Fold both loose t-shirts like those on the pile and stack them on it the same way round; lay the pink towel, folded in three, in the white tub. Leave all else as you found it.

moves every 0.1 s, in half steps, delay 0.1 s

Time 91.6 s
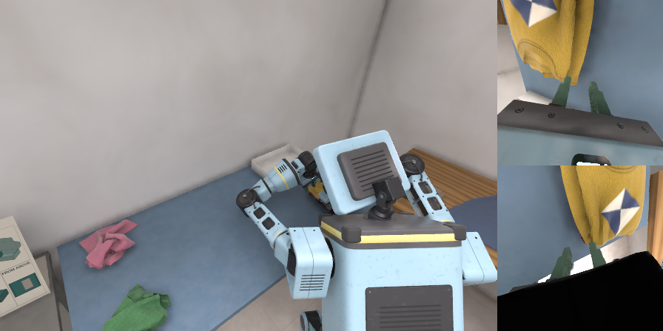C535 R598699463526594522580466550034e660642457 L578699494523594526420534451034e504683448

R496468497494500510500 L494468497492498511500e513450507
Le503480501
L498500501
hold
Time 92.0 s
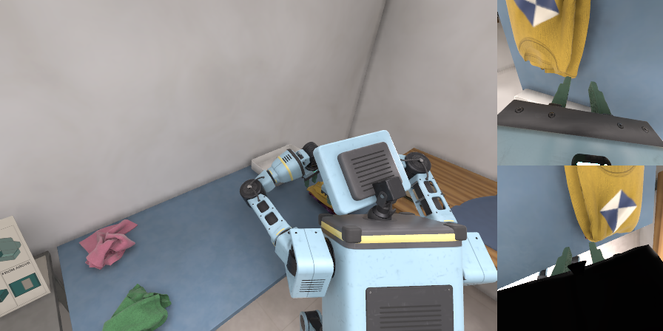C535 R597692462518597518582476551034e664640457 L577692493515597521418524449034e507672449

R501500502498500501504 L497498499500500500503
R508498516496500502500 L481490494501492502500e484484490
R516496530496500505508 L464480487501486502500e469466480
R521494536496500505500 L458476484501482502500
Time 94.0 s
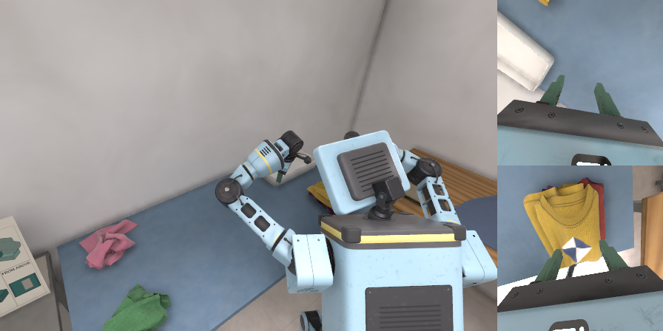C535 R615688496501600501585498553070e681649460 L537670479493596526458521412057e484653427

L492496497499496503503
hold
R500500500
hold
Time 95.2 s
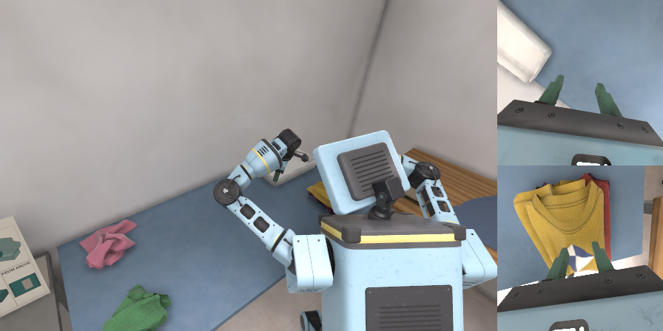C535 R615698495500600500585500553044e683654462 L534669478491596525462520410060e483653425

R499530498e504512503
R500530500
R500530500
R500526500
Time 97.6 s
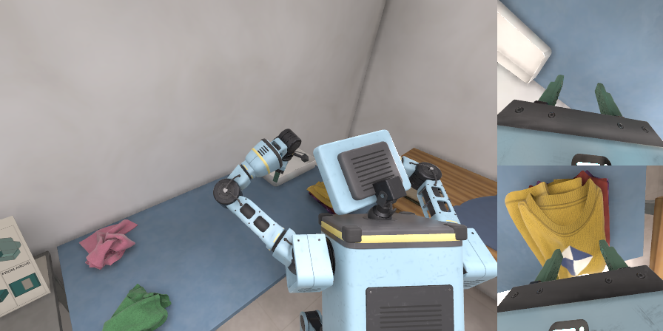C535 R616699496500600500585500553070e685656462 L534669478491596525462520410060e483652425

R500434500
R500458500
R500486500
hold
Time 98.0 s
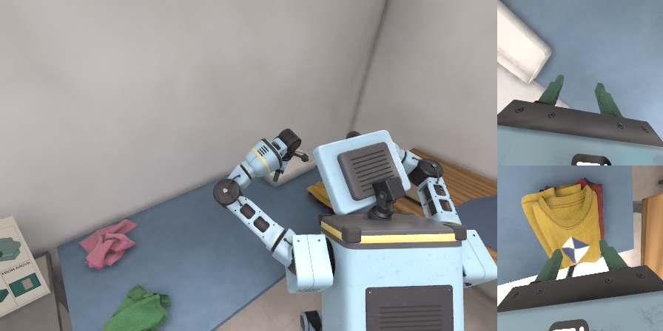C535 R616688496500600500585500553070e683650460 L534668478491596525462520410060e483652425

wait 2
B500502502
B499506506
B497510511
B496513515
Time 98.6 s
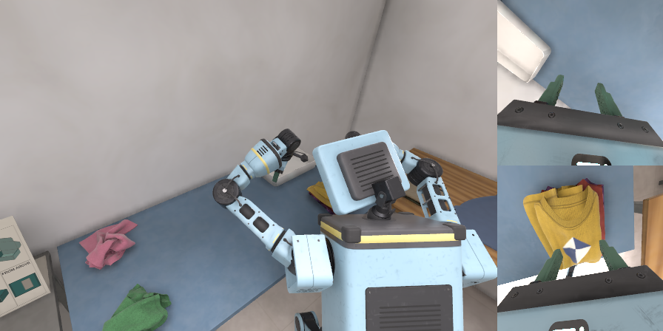C535 R615688496500600500584500554070e681649461 L532668477490596525463520409060e481652424

B495517519
B494521522
B494524526
B493527529
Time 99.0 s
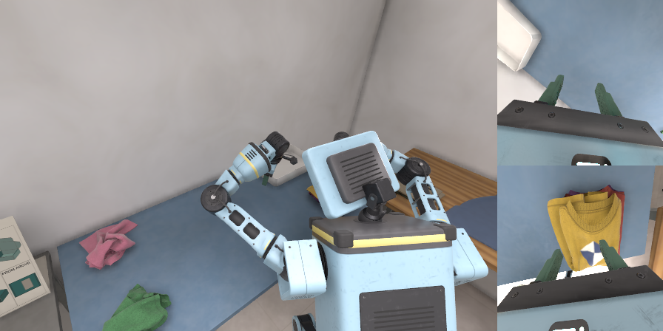C535 R600689494500600500581500558070e668650462 L519668470489596525468520407060e471652414

B492530532
B490532535
B490534537
B490536540
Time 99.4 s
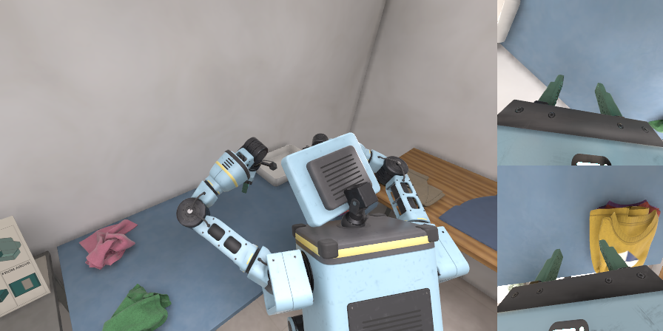C535 R574689488500600500575500566070e646650463 L496669457487596524477520405060e454653397

B489536540
B489537541
B489538542
B489538542
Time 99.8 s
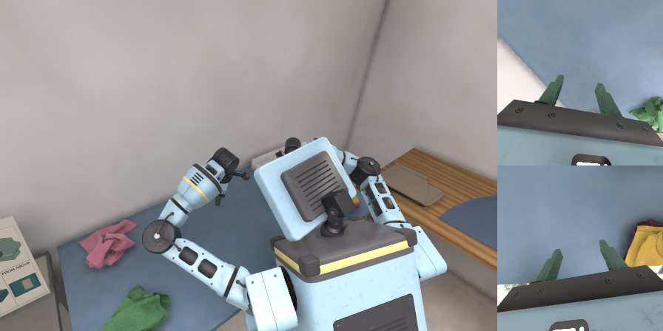C535 R543689477500600500567500574070e617650460 L469669436484596522488520403060e434653372

B489538542
B489538541
B489537540
B490534538
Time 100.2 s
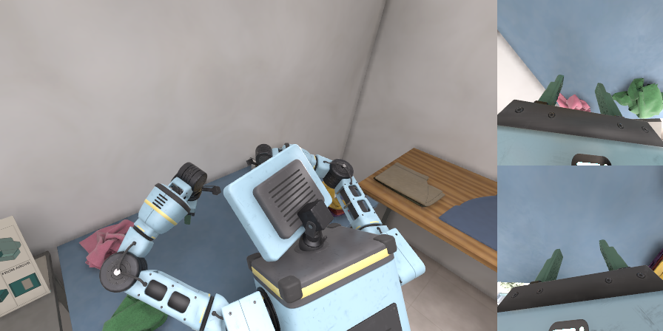C535 R512689461500600500557500582070e588650455 L444669412481596520501520402060e418653343

B491532535
B491530533
B492528530
B493525527
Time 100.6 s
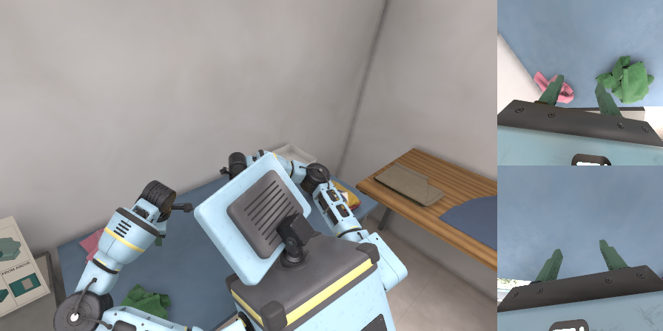C535 R488689445500600500548500588070e563649446 L425669388479596518511520403060e407653318

B494521523
B495517520
B497514515
B498511511
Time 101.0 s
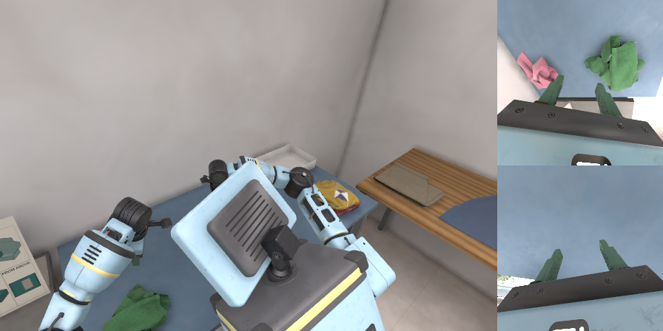C535 R472688433500600500541500591070e548649439 L414669371478596516518520404060e401653300

B498507507
hold
hold
hold
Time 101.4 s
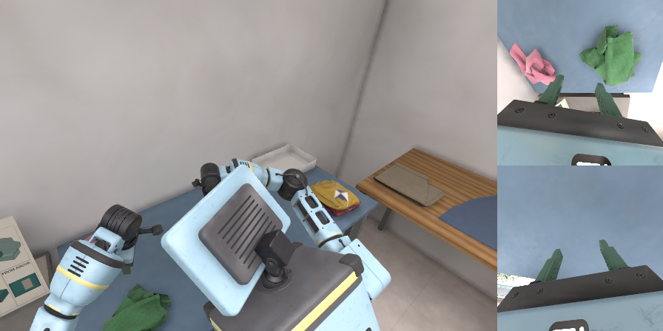C535 R467688428500600500539500592070e543650437 L410669366478596516521520404060e399653294

hold
hold
hold
L500500500
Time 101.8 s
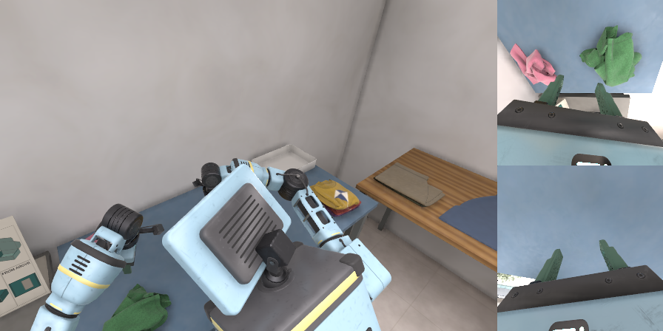C535 R468688429500600500539500592070e543650437 L411669366478596515521520404060e399653294

hold
hold
L502500499501484497497e503486494
L502502499503468494500
L503502501505464493500e504488498
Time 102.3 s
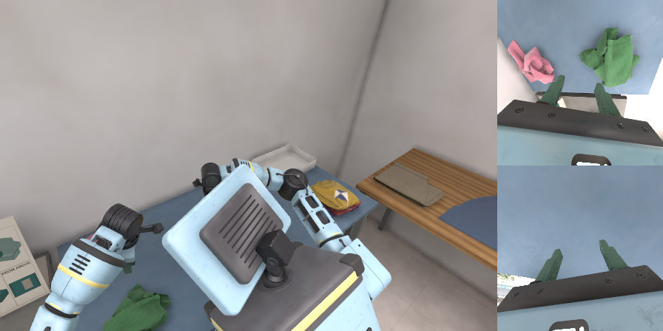C535 R468688429500600500539500592070e543649437 L411669366478596514529520406057e399651293

L503506501503464494500
L504504500503462494500
L504504498503462494497
L504506498503464494500
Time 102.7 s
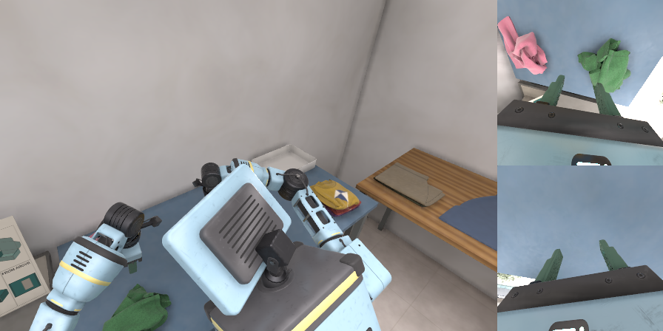C535 R468688429500600500539500592070e543649437 L412669366479597511555521419054e400650294

L504506500503464494500
L504508500503464494500
L506508499506462495497e502494495
L506508499506462495500
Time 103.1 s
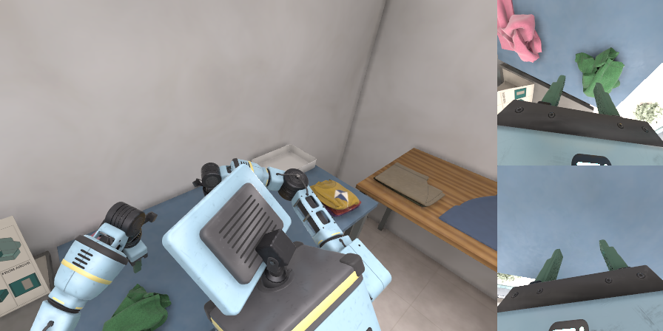C535 R468688429500600500539500592070e543649437 L412671366481598508575520437051e400650295

L505508497503464494500
L506510499503464492500
L506512499503462494497
L506512499503464494500
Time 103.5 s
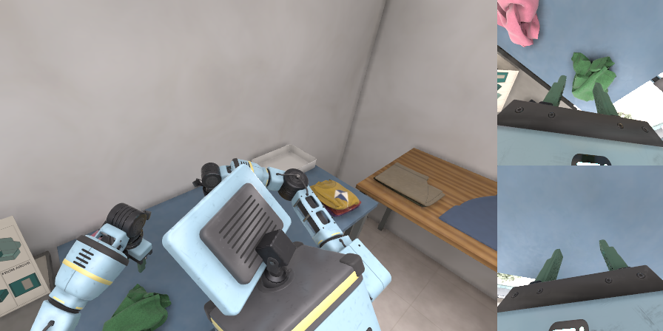C535 R468688429500600500539500592070e543649437 L414673365483598507591518462048e400649295

L506512499505464493500
L504512498505462493500
L505512497503464494500
L508512498503464494500e501496493
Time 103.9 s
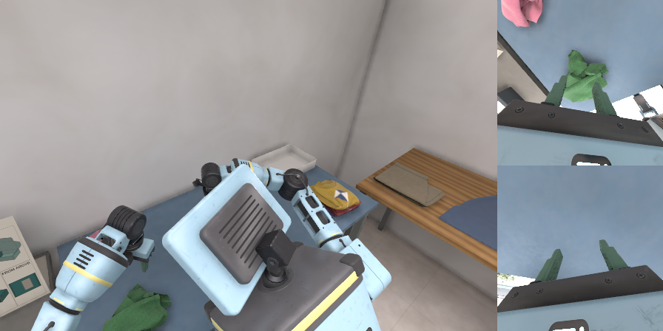C535 R468688429500600500539500592070e543649437 L415676365486599506598514489048e400650294

L508512498503462494496
L506512499506464495500
L506514499505464493500
L508514498503462494500
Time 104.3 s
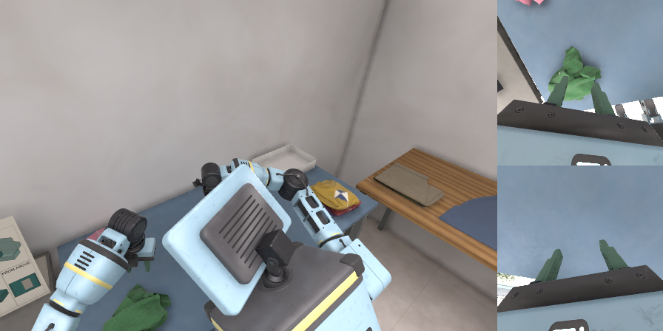C535 R468688429500600500539500592070e543650437 L416678365489599506598510517044e400650293

L508514498503462494497
L508514498503464494500
L508514498505464493500
L508514498505464493500
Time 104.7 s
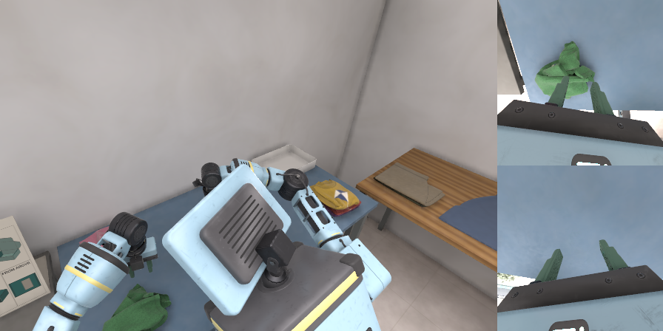C535 R468688429500600500539500592070e543650437 L418681365492600506590504544041e399652292

L506514499503464494497e500500491
L506516499502462495500e501496493
L508516498500462496500
L509518495497464495500
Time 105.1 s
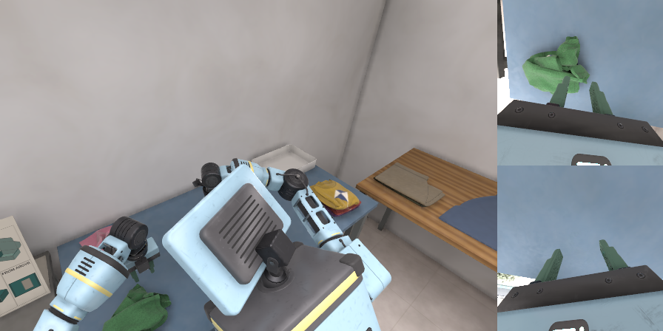C535 R468688429500600500539500592070e543650437 L420685364495600506574499567038e399652291

L510520497495464496496
L510520497498464496500
L512522496498464496500
L512524496497464495500
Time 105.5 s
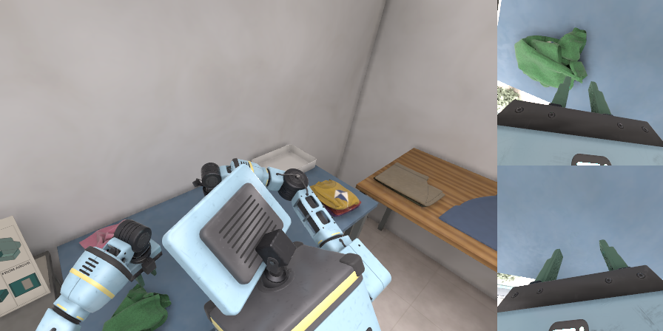C535 R468689429500600500539500592070e543649437 L422689364497600503553499585034e399653291

L512526496497464495496
L512524496498464496500
L510522497498466496500e501500502
L506514499498478496500e502494499
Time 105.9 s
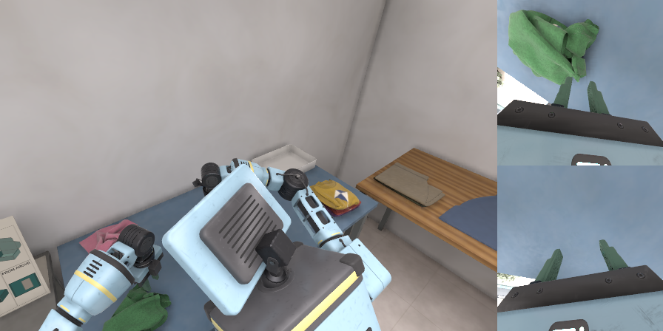C535 R468688429500600500539500592070e543649437 L424694363499600501528499596030e398654291

Le500500500
hold
hold
L496510500500496500497
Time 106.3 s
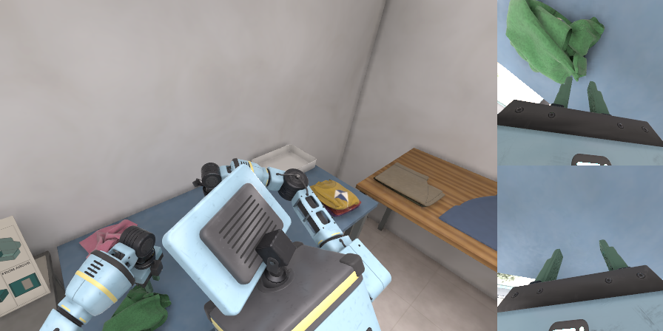C535 R468688429500600500539500592070e543650437 L425696363500600500521500598030e398654291

L490520498500490500500
L490526498500488500500
L490526498500488500497
L493524499500488500500
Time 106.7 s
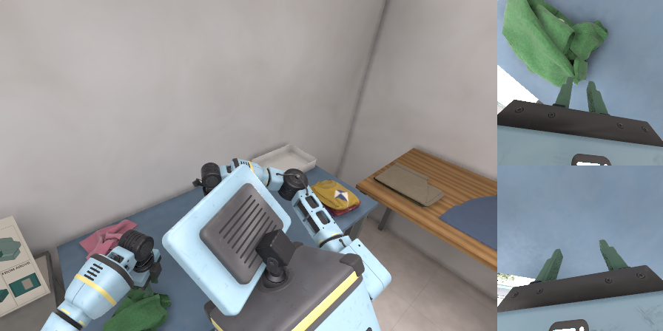C535 R468688429500600500539500592070e543650437 L423700363501600500515500599024e398656290

L496524500500488500500
L498526501
L500528500
L502528499
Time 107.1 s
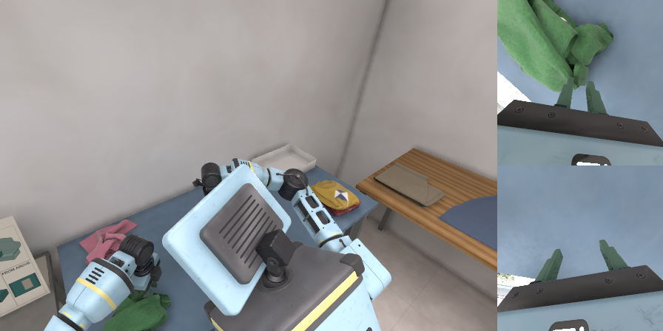C535 R468688429500600500539500592070e543650437 L422705363500600500508500600024e397658290

L502526499
L499522498e500504500
L500514500e500496496
L500506500e501500502
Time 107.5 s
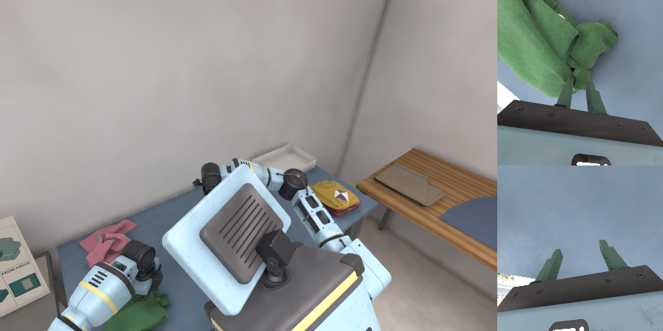C535 R468688429500600500539500592070e543649437 L422711362500600500508500600024e397661290

L500502500e500502500
hold
L500500500500500500476
L500500500
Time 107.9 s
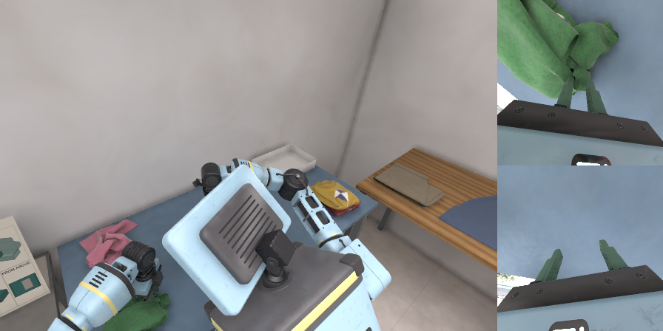C535 R468688429500600500539500592070e543650437 L422711363500600500508500600024e397660290

hold
hold
hold
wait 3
R508502480499492503497 L499490512
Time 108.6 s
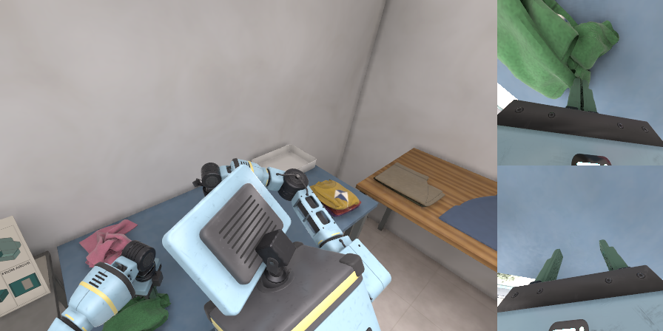C535 R468688429500600500539500592070e543650437 L422711363500600500508500600002e397660290

R515502463497484506500 L497480524500502500500
R515504456496482509500 L497476529501504502500
R513506455496482509495 L496478527
R509506452497482508500 L493480526500502500500
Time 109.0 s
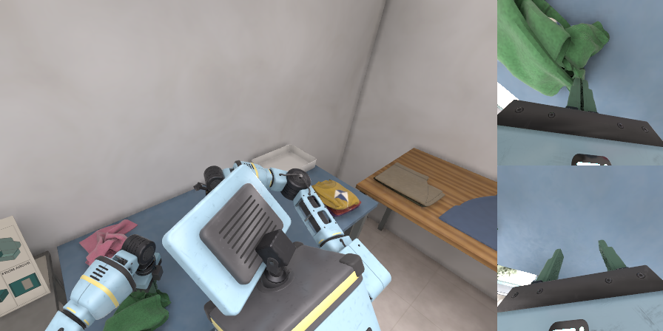C535 R470689422496600498530503595067e546651439 L422708367500600500510500600002e397659293

R507504453497482508500 L493480526500504500500
R506506454495480507500e509502504 L493482526
R506508454495480507495 L491484527500504500500
R501508454497482508500 L489486526500506500500
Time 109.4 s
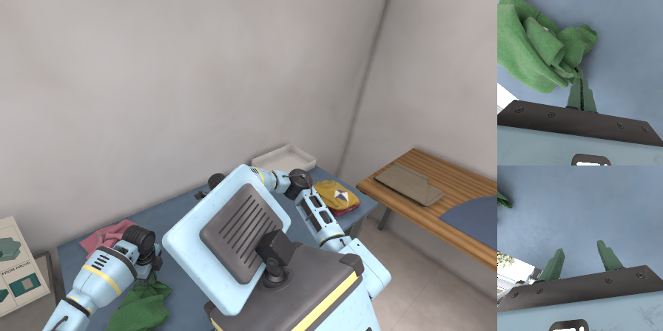C535 R472690412490599495516506598062e548652440 L420703372500600500512500599002e398657299

R498508456497482508500 L486488525500508500500
R497508454495480507500 L484488526501508502500
R495508455495480507495 L485488528501508502500
R493510456496482509500 L483488529500510500500
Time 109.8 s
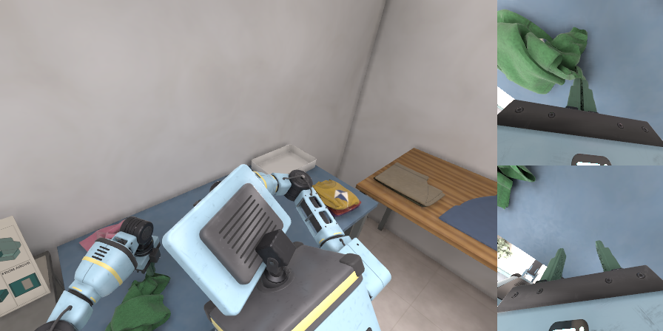C535 R472692402485599491502509600057e548654441 L418701378500600500517500599002e399656303

R491510457496482509500 L482488530500510500500
R490510458497482508500 L482490530501508502500e508492523
R486510460497482508497 L483490529501508502500e508488520
R484512461497482511500 L483490527500508500500
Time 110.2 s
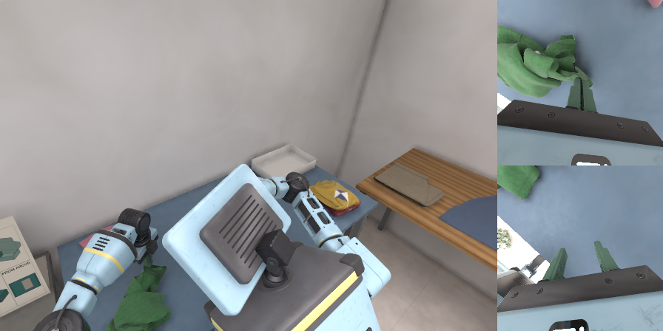C535 R470694393481597486487511599052e545656440 L414698384500600500524500597002e401655309

R483512459498482513500 L483490527500510500500
R481512458498482514500 L483494524500510500500
R477512456498482514500 L486494521501508502500
R472514456498484514500e477510490 L487494518501508502500
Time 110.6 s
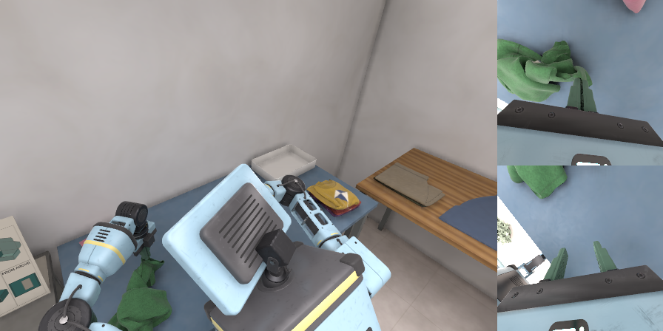C535 R466696384475595482473511596049e541659439 L410696390500600500530500595002e402654314

R472516454498484514497e476508488 L490494516500508500500
R470516455498484514500 L492496511500508500500
R467516454498482514500 L497496506500508500500
R464518453498482514500 L497500504500506500500
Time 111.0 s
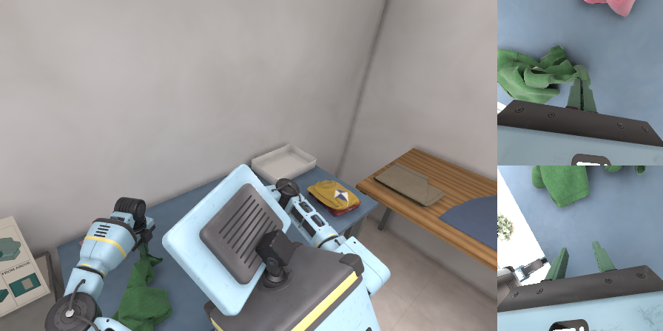C535 R460699374467592477460508591046e536662437 L408695393500600500536500593002e404654317

R462518452498484514500 L498500501
R460520453498484514500
R455520453498484514497
R455520452498482514500e463520472
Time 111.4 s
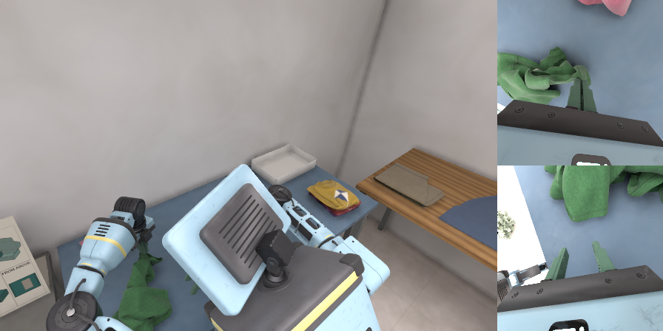C535 R452704364461588472448505585046e528667432 L408695393500600500538500592002e404654318

R457518457500484513500e468514474
R473512474500490509500
hold
hold
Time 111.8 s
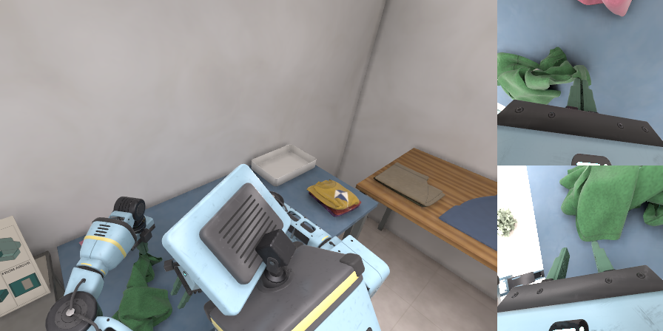C535 R444707355457584467439500579043e522670427 L408695393500600500538500592002e404654317

hold
L500500500
hold
hold
R520492526500506496504 L505486488503496496500
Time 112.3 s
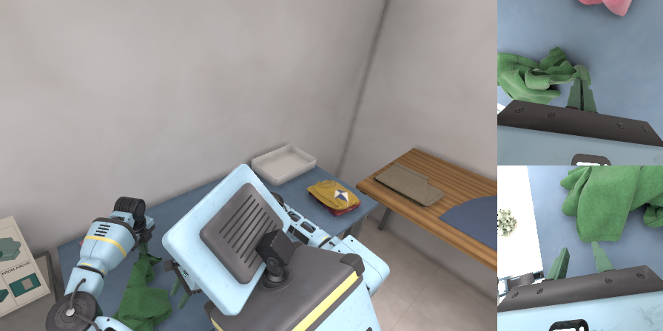C535 R444707355457584467439500579043e522671427 L408695393500600500538500592002e404654317

R542486550498510492507 L509472478503492494500
R552482561499512489500 L510466472505492493500
R551484559499512489503 L510468472504492491500
R549484560499512489500e554484535 L509468473504490491500
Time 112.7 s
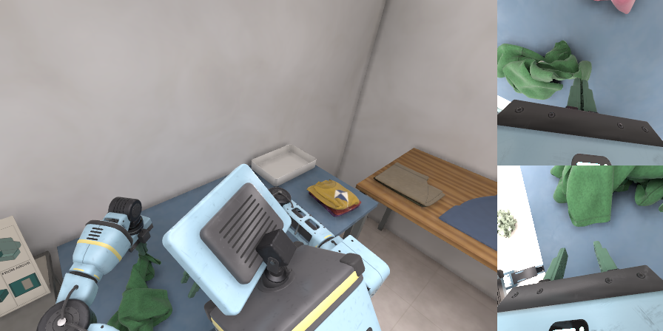C535 R452704366459586469445504583053e529669433 L410689389504600503533496594002e402653313

R549484560499512489504e555482532 L509468473504490491500
R549484560499512489500 L510468472505492493500e496488471
R549484560499512489503 L510466472505492493500e497486468
R549484560499512489500 L510466472504490491500
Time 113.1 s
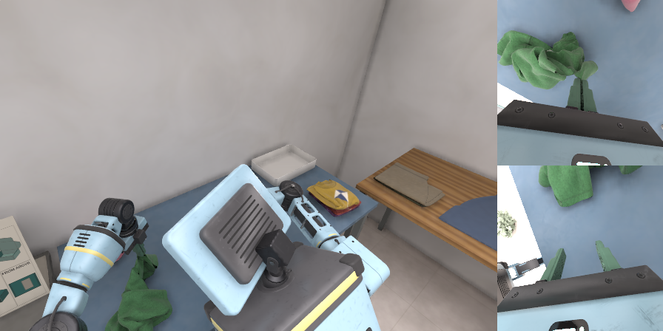C535 R463701379463589472453508588060e541666440 L412682383510599508526490596002e401651306

R546486555499512489500 L508470476504490491500
R529492534 L505482484
R511498512501502497500
hold
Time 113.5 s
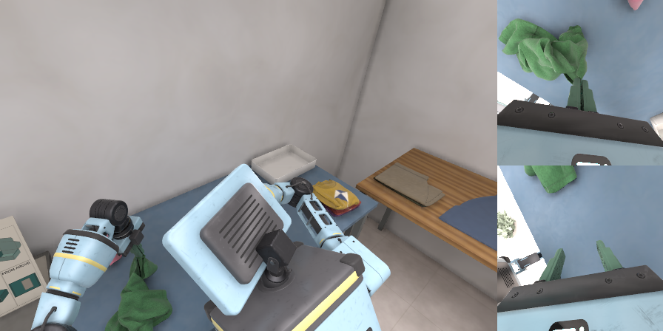C535 R471698388466590474460511591060e552665445 L413677378514599511521487597002e400650300

hold
hold
R500498500 L500498500
R500490500e495504498 L500490500e498504505
R499480498e494506497 L500478500e497504508
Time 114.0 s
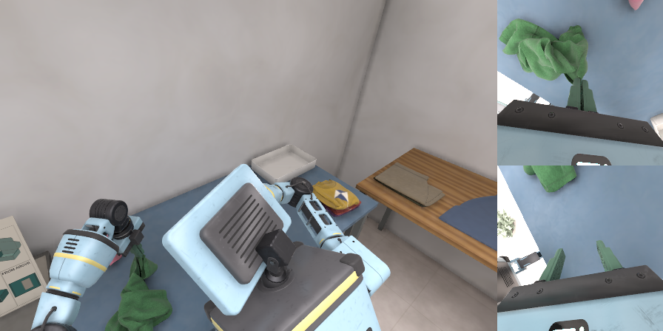C535 R471698388467591474460511591060e552665445 L413677378514599510521487597002e400650300

R499470498e493500495 L500468500e498496510
R500460500e494490492 L500458500e501488511
R500450500e494480492 L502452499501500502500e502482512
R500450500501500502500e494476492 L501450502e504476512
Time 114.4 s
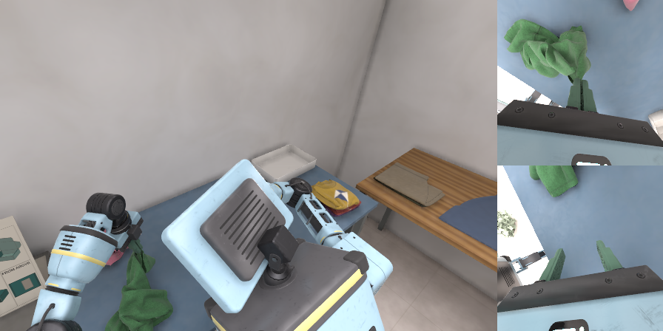C535 R471692388467591474460511591060e550665443 L413670378514598511521487597002e400649303

R500458500e496476493 L501458502e505476509
R500466500e497478495 L500464500e503478505
R500470500e497478495 L500468500e502478504
R500468500e499476494 L500468500e502476504
